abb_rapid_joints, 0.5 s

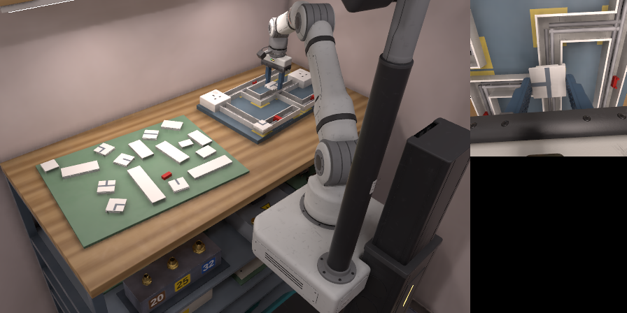R joints 33 50 69 0 62 51, 627 -360 962, -1 1 -100, 99 11 0, 48. Torso joints 532. Base. Camera -368 762 1744, 58 -54 -61, -66 -75 4
MoveAbsJ [32.5,50.0,68.8,0.3,61.7,51.1], vmax, fine, tool0;
g_MoveTo 48.2;
Set_torso [532.5];
Set_base [0.0,0.0,0.0];

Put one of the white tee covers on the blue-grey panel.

MoveAbsJ [34.2,53.6,63.0,0.1,63.8,52.1], vmax, fine, tool0;
g_MoveTo 38.2;
